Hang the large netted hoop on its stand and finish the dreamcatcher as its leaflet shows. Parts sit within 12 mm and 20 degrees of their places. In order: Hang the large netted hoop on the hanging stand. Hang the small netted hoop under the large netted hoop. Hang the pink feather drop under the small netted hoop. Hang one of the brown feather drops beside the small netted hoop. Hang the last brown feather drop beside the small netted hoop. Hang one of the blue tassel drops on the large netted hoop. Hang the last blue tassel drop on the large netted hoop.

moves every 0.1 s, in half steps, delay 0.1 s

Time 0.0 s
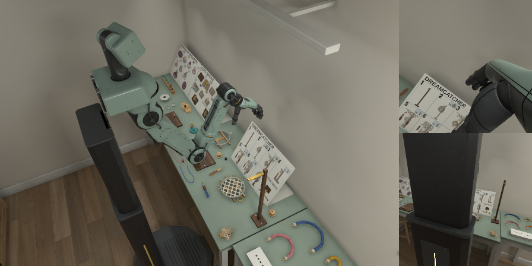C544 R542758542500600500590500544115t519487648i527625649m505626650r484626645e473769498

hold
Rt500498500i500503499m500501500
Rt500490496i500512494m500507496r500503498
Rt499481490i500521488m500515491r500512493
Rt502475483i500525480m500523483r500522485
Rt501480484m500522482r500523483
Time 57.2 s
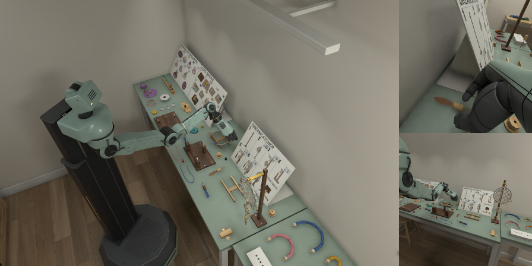C544 R533852602539590517539500408016t519532648i521581650m508553590r486548580e430805563

hold
R509524486500498500500
R520546473
R523554466500498500500
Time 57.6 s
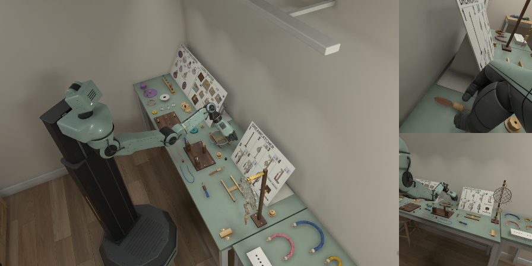C544 R534854601539590517539500408016t519532648i521581650m508553590r486548580e431806562

R522548472500498500500
R513542481
R504532492
R502524499
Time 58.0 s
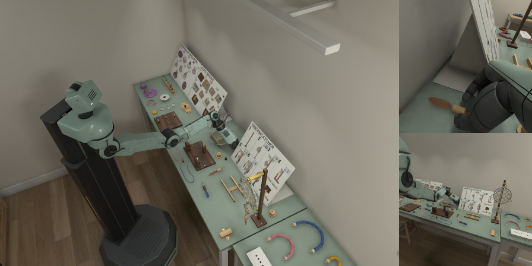C544 R538866595539591517540500408016t519532648i521581650m508553590r486548580e433806559

R501520502
R500512500
hold
hold
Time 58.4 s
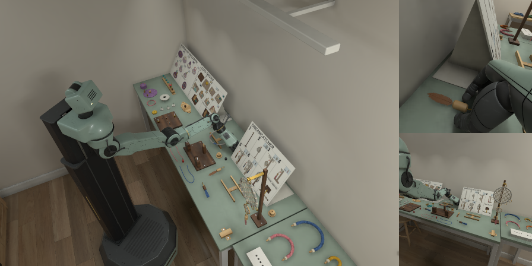C544 R538870595539591517540500408015t520532648i521581650m508553590r486548580e434804559

Rt500503500i500497500
R499502498t500504500i500496500
Rt500504500i500496500
Rt499504500i500496500
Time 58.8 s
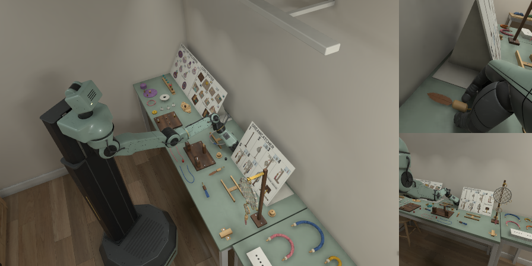C544 R538870595539591517540500408011t520535649i521577650m508552589r486548580e434804559

Rt499504500i500496500
Rt499504500i500496500
Rt499505500i500495500
Rt499505500i500495500
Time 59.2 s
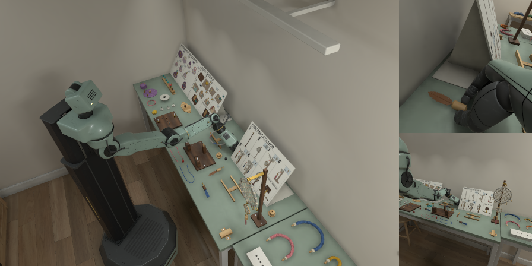C544 R538869595539591517540500408006t520538649i521573650m508552589r486548580e434804559

Rt499502499i500499499
R500504500t500505498i501496498m500500498r500500498
Rt500506498m500500496r500500496
hold
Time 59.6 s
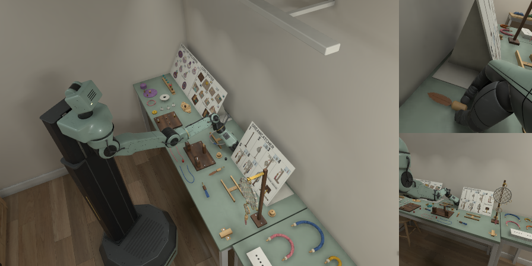C544 R538870595539591517540500408005t520538649i521572650m508553588r486549579e434804559

Rm500500496r500500496
Ri500496499m500500496r500500497
Rm500500496r500501497
hold
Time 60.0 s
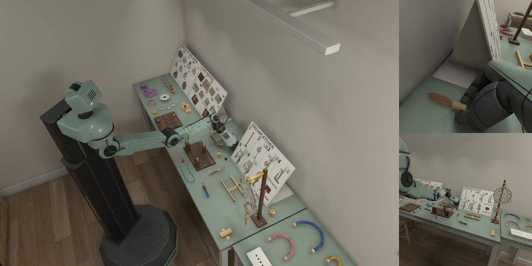C544 R538870595539591517540500408005t520538649i521572650m508553582r486549573e434804559

Rm500500498r500501498
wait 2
R500496497
R500486497
R500468500t500504499i500497499
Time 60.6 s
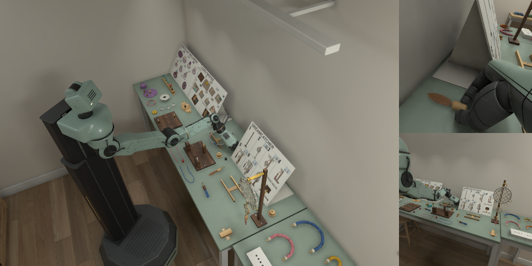C544 R538869595539591517540500408004t520539649i521572650m508553581r486550571e433805559

R496456505499498498500m500500501r500500501
R483444527494486495500
R466440552486476491500t501504499
R445448567479468485500
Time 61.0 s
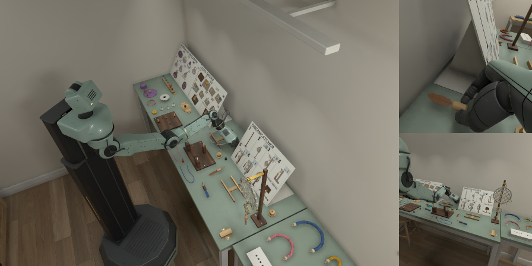C544 R537860597539590517544498410005t520539649i521572650m508553581r486550572e431809559

R431458572476462483500
R418464567472458481500i501496499
R407464559470458479500t501505499i501495499
R400464545468460479500m500500499r500500499
